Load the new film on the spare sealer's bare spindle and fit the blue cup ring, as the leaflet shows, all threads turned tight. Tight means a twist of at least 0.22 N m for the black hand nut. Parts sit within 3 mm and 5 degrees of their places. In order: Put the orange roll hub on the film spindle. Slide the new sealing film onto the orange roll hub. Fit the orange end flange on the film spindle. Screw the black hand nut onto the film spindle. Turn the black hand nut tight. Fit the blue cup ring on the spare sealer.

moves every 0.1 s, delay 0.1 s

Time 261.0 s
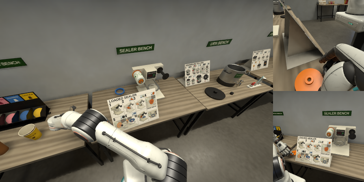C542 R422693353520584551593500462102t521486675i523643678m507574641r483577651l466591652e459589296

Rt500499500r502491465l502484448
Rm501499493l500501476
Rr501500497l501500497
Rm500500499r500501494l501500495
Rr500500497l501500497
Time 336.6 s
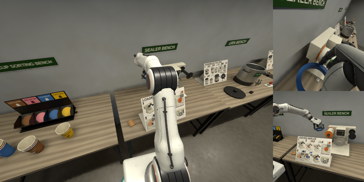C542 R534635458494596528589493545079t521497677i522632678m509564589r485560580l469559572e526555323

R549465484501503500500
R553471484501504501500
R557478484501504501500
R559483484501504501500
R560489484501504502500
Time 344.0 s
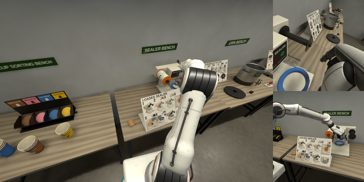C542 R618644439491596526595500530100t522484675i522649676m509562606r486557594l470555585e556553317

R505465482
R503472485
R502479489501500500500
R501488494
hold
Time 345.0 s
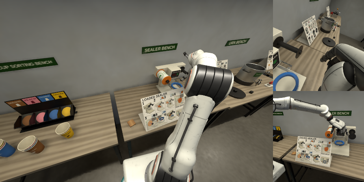C542 R621626430491596527595500531100t522484675i522649676m509562606r486557594l470555585e554546306

hold
hold
hold
hold
hold
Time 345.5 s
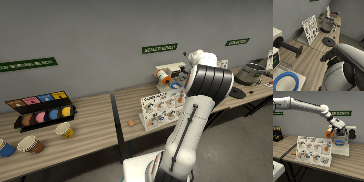C542 R621626430491596527595500531100t522484675i522649676m509562606r486557594l470555585e554546306

done
